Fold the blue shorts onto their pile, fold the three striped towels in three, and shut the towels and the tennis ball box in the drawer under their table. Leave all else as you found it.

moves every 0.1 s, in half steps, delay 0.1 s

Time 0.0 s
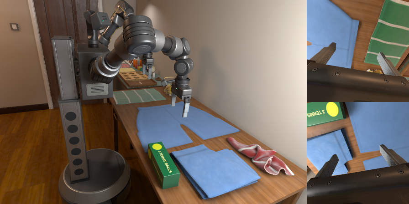C523 R534595446500600500466500594110e486509410 L492585555500600500466500594110e449482596

hold
B499500502
B495500509
B490500519
B486500528
R497496504 L496498501 B482499536
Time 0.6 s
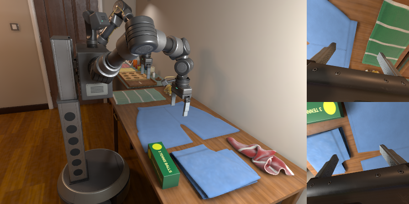C523 R534595452500600500461500592110e489509413 L487585559500600500461500592110e442482597

L498500502 B477499545
B473499551
R498500500 L498500502 B470498558
B468498564
R500500502 B465498567
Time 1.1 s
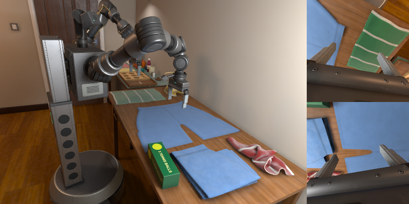C523 R534595472500600500445500583110e495508424 L468585569500600500445500583110e420482598

B461497572
L498498498 B460497577
B459497579
B459497578
R500500500 B458497580
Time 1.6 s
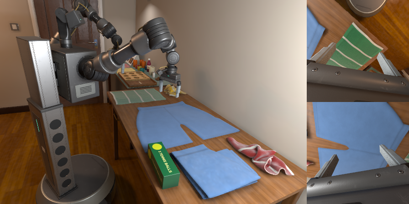C523 R525594503500600500423500564110e503508446 L434585577500600500423500564110e381482591

B458497580
B460497578
B462497573
B464497570
B466497565
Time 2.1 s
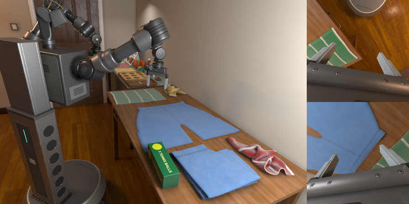C523 R505595534500600500407500536110e502508474 L395585574500600500407500536110e337482568

B469498557
B472498551
R502500498 B476498546
B480499538
B485499528
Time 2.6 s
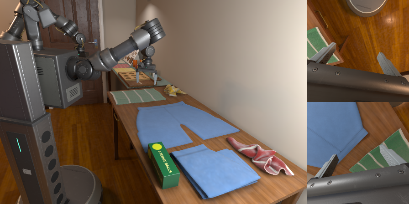C523 R490594548500600500401500517110e498508488 L374585565500600500401500517110e317482548

L502500500 B490499521
R502502500 B494499514
R502502498 B497499506
R500500498 L502500500 B496499496
L502500500 B492499486
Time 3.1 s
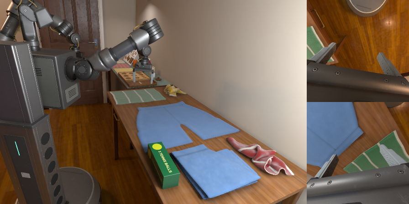C523 R486595550500600500401500513110e497509491 L370585563500600500401500513110e314482544

B488499475
R501498494 B483500464
L501498494 B478500455
B474501446
R501498496 B471501437
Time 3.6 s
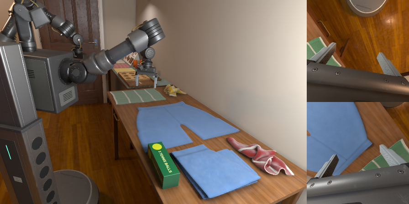C523 R494595521500600500403500526110e496509461 L380585549500600500403500526110e322482537

L500500498 B467502430
B463502424
R499498496 L500498498 B461503419
B460503416
B459504416
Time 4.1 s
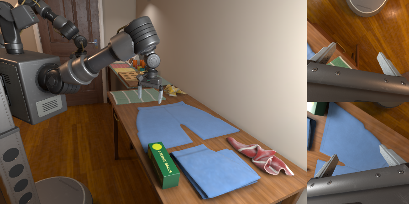C523 R498595467500600500412500548110e488509415 L395585522500600500412500548110e334482527

L498500502 B458504415
R498498500 B458504416
B458504418
B458504420
B461504424
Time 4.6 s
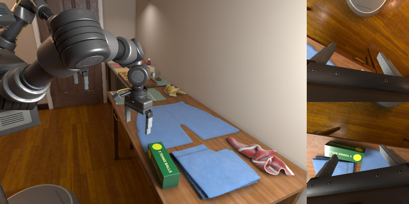C523 R482595393500600500434500575110e451509342 L404585480500600500434500575110e348482502

B464504430
B466503436
R499500504 B469503446
B473502451
L499500504 B477502459
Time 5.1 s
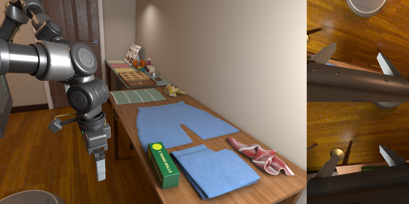C523 R458595350500600500452500588110e420509309 L401584452500600500452500588110e352482487

B481502466
R501500504 B486502474
B491501483
R503500505 L501502504 B496501492
hold
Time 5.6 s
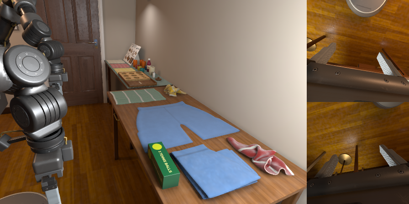C523 R443595332500600500461500592110e398509294 L397584439500600500461500592110e352482478

hold
hold
hold
hold
hold
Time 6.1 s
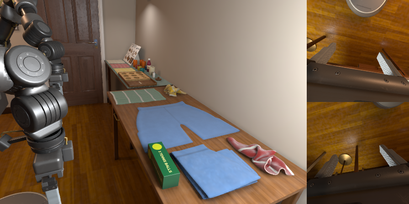C523 R443595332500600500462500592110e398509293 L397585439500600500462500592110e352482478

L500500502
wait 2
B500500500
hold
R498500498
R497504491502502500500
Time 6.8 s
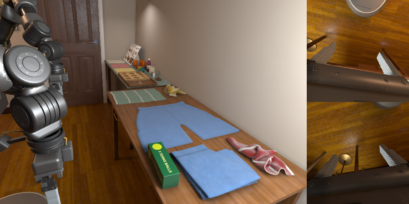C523 R443595332500600500462500592110e397509293 L397585439500600500462500592110e352482478

R494506487504504501500
R491508482506504499500e483514477
R489512480506504499500e478516472
R487516480508504499500e477524466
R485520479510506502500e478530464
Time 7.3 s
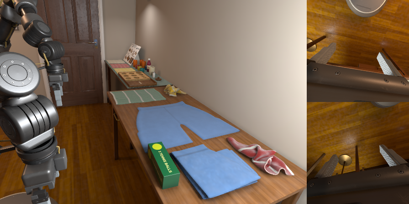C523 R441597328500600505465496593110e394512288 L397585439500600500462500592110e352482478

R483526481512506502500e476538460
R480534485514504502500e475546457
R477538490516502501500e475554457
R476544500518500503500e478562458
R476548512518498503500
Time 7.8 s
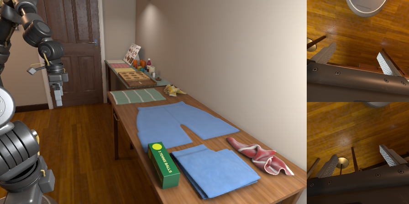C523 R436605324500598518468483593110e387523278 L397585439500600500462500592110e352482478

R476552522520498503500
R476554537522494504500e494582475
R478554551524490504500e503588482
R477552567524486504500e514592490
R477548579524482502500e524592502
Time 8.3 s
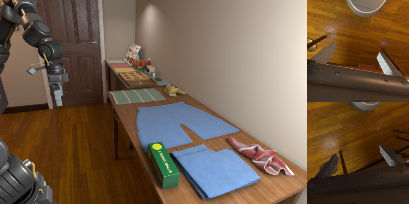C523 R430621335495592539462462584110e386549270 L397585439500600500462500592110e352482478

R477544593524476502500e534590514
R477536604522472500500e547582524
R474528611520470499500e555578537
R475516616519466497500e559564546
R471510617517462495500e570550558
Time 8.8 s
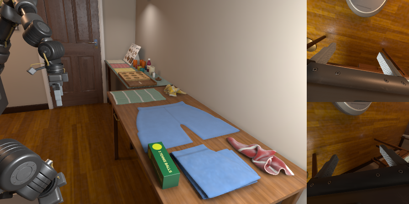C523 R424630363482583554443447563110e399571277 L397585439500600500462500592110e352482478

R467504616515460492500e572542566
R466496610512460490500e573526573
R464492599508458487500e574508579
R461488591505456485500e575490585
R463488579501456484500e571476589
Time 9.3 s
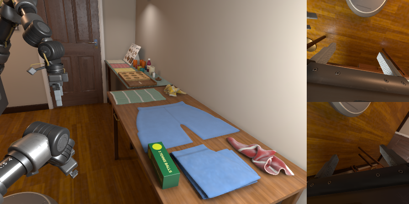C523 R416630389471580552421449534110e415576293 L397585439500600500462500592110e352482478

R465488567499456482500e566464592
R471490552495458479500e557454588
R475490541493458479500e549442587
R481490527489462478500e543434586
R487492518488466476500e532430580
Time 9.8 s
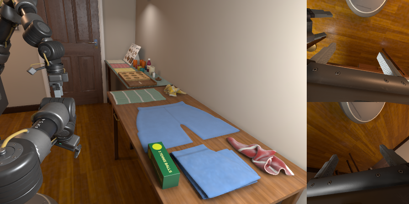C523 R408627405468587536406465500110e432566316 L397585439500600500462500592110e352482478

R494494509488468476500e520424576
R500494502488470476500e513426567
R507492497485474477500e508428562
R511492492485476477500e501428559
R516492488485480479500e496430552
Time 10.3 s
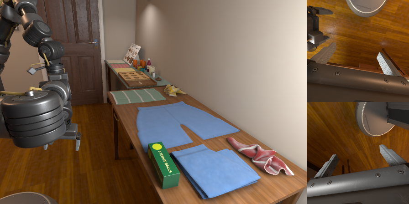C523 R408625406481597517404485477110e438547335 L397585439500600500462500592110e352482478

R516490486487482482500e490438547
R516490486489484482500e490444539
R516490486488488484500e491454533
R516492488490492486500e492462527
R514494490491494490500e490466523
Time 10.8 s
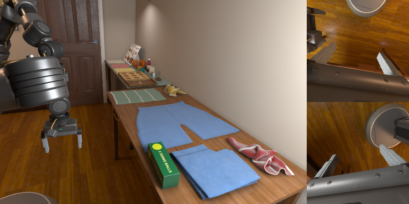C523 R413623402496600503407498464110e436529348 L397585439500600500462500592110e352482478

R509494493495494493500
R507494497497496495500
R502498498
hold
hold
R500500500500500500497 L500506512500492500497
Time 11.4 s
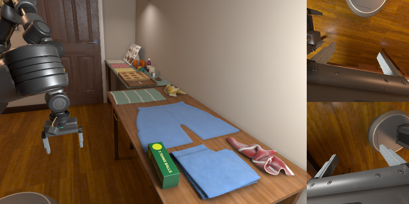C523 R415622401500600500408500461110e435526350 L397585439500600500462500592110e352482478

R500500500500500500492 L500514526500482500492
L501522543500474500500
R500500500500500500494 L502526553500468500495
L501528555500466500500
R500500500500500500495 L499528555500466500494
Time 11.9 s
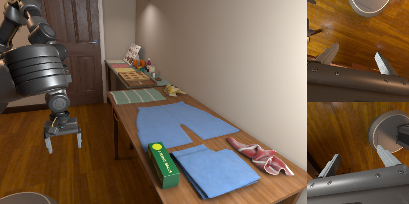C523 R415622401500600500408500461096e435526350 L397589447500600500446500584097e354484484

L499528555500466500500
R498500500500500500495 L501528555500466500495
L501528555500464500500e512526553
R500498502500500500494 L501528557500464500495e514534565
L501528557500466500500e513538567
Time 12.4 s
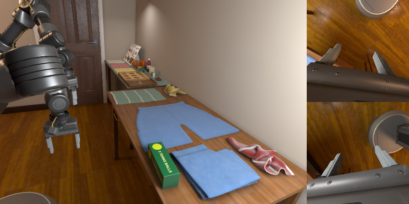C523 R414622401500600500408500461080e435526350 L398597463500600500420500560081e358491501

R500500500500500500495 L501528555502466500494e512540565
L501530555502464500500e507538558
R500500500500500500495 L502528553500466498495e502534553
L499528555500466498500e499536555
R500500500500500500494 L499528557500466500495e500546561
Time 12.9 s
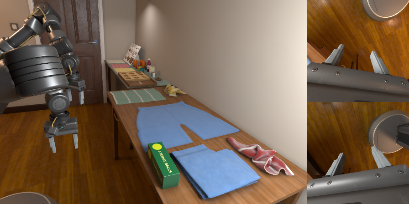C523 R415622401500600500408500461070e435526350 L399604477500600500406500534070e360499513

R500500500 L501530557500464500500e497542554
R500500500500500500495 L501530555500464500494e495534544
L502528553502466500500e494542548
R498500500500500500495 L502526553502466500495e492544549
L501528555500466500500e489536541
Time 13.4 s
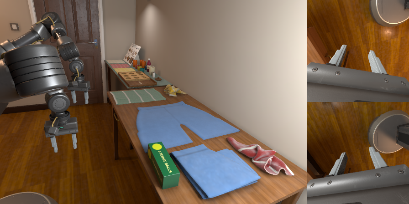C523 R415622401500600500408500461059e435526350 L399612492500600500400500502059e359510528

R500500500500500500495 L501528557500466500495e486530536
L499530555500464500500e485542542
R500498500500500500497 L500526551500466498497e485542540
L501522545502474498500e489530529
R500500500 L501516533502482500500
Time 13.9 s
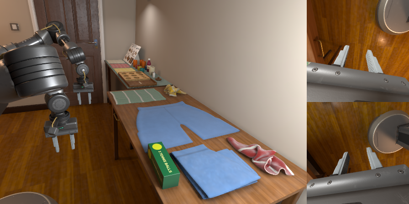C523 R415622401500600500408500461046e435526350 L400620508500600500405500468046e355522540

L502508514500490500500
L500502502500496500500
hold
hold
hold
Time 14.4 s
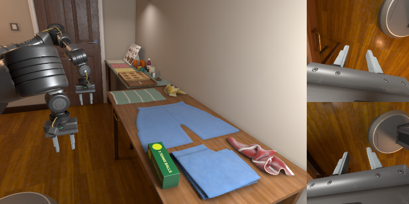C523 R415622401500600500408500461046e435526350 L400622511500600500408500461046e355523541

B505500500
L500500500 B514500500
B525500499
B535500499
B543500498
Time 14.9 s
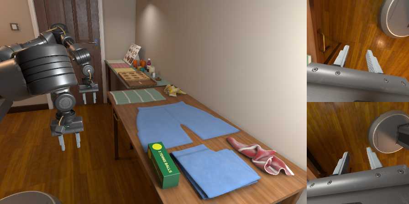C523 R421622404500600500408500461046e441526352 L406622514500600500408501461046e360523544

B551500498
B557500498
B562500499
B565500499
B567500499
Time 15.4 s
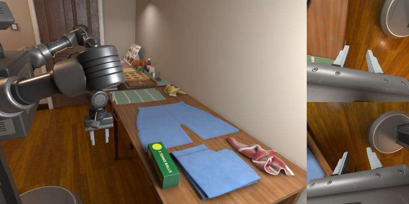C523 R453622416500600500408500461046e474526365 L439622526500600500408500461046e394523557

B567500499
B566500499
B561500499
B557500500
B551500500
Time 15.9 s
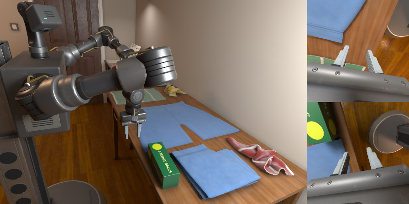C523 R486622430500600500408500462046e506526378 L472622540500600500408500462046e427523570

B545500500
B536500499
B526500500
B516500500
B506500500
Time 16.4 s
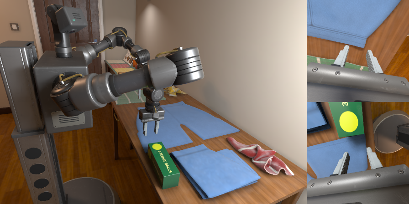C523 R503622436499600500408499462046e522526385 L489622546500600500408500462046e443523577

hold
hold
hold
hold
R500512500 L500514502 B500500500
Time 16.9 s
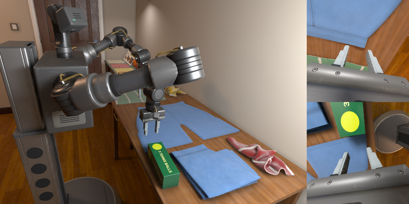C523 R502622436500600500408500462046e523526385 L488622546500600500408500462046e444523577

R500526500 L498526502
R500542500 L498540502
R500550500 L498550502
R500554498 L498556502
R500556498 L498556502
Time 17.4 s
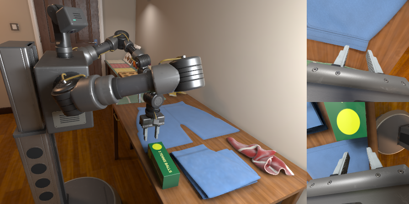C523 R502631436500600500408500462046e525533387 L488632546500600500408500462046e446529578

R500556500 L498554500e511556510
R500552500 L498552500
R500544500 L500544500
R500530500 L500530500
R500514498 L500514498
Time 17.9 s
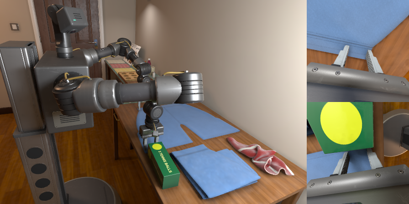C523 R502645436500600500408500462046e528546389 L488645547500600500408500462046e449542580

R498506498 L498510500
L500510500
hold
hold
R500510500 L500512500
R500512500 L500514500
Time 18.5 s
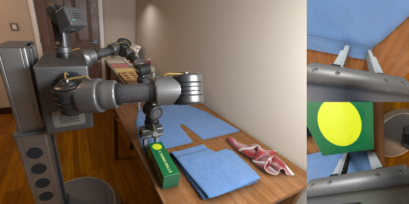C523 R502645436500600500408501462046e528546389 L488645547500600500408501462046e449542580

Re499502508
hold
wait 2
R500510500 L500512500
R500508500 L500508500
hold
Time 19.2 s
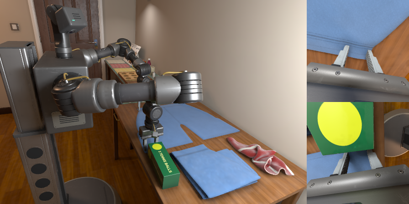C523 R502645436500600500408500462046e527545390 L488645547500600500408501462046e449542580

hold
R502506500500498500494 L502508500500498500494
R502506500500498502490 L504508501500498500490
R504506501500500502490
R506506501500500500490 L506508503500500502490
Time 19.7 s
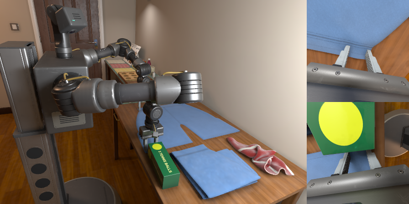C523 R503645436500600500408500461037e527545390 L488645547501600500408501461037e449542579

R506506501498500500491 L506506503500500502492
R506506503498500500490 L506506503500500500490
R506506503500500502490 L504508503
R506506501500500502490 L504506503500500500494
R506506501 L506506503
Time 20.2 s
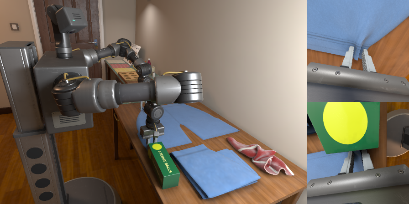C523 R504645437500600500408500461017e527545389 L489645547500600500408500461018e449542579

R506506501500500500494 L505508505500500502493
R506506501 L505506505
R506506501498500500496 L504506503500500500496
R506506501 L506508503
R506506501 L505506505500500500495
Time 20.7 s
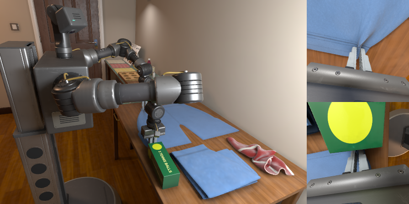C523 R505645437500600500408500461007e527545390 L490645547500600500408500461009e449542579

R506506501 L505506505
R508506501 L505508505
hold
hold
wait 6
R506488501 L504496503
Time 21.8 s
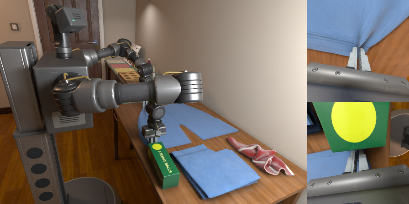C523 R505645437500600500408500461007e527545390 L491645548500600500408500461006e450542579

R510466502 L505484505
R513442504500502500495 L509470506
R515424507 L509458506
R519418509500500500500 L509452506
R525422510e484440487 L511456506
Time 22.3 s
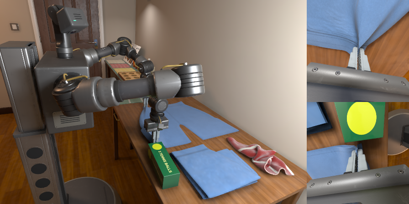C523 R509632438500600500408500462003e525534386 L493638549500600500408500461005e448537578

R530424513e481440491 L517458509
R532426515e481446495 L519460509
R536428516 L521460509
R540430517 L523460510
R545436520 L525462510
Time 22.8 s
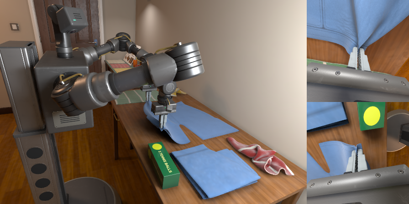C523 R518612442500600500408500461003e520520385 L498627551500600500408500461005e448530576

R549438522e479454517 L526464512
R553442525e473448526 L528468515
R557444525e477458531 L532470515
R561450526e484472536 L534474516
R565456527 L534476516
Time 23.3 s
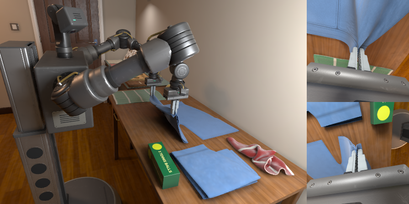C523 R532595448499600500408499461003e515509391 L506618554500600500408500461005e451526571

R568460529 L536478516
R568466531 L538480518
R568472531 L540484519
R572478532 L540488519
R574484532 L540492519
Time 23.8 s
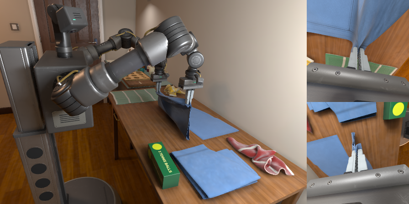C523 R548587455499600500408499461003e513508404 L515613558500600500408500461005e455525566

R574488532 L540494519
R561492526 L532496515
R545494520 L525496510
R525496510 L512498504
hold
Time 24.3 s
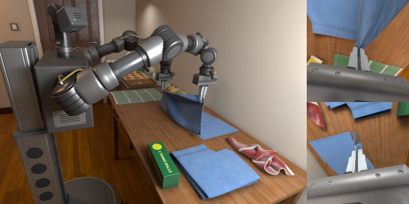C523 R565584462499600500408499461003e510516427 L524611562500600500408500461005e462528557

L500498500
hold
R500498500
hold
L498500500
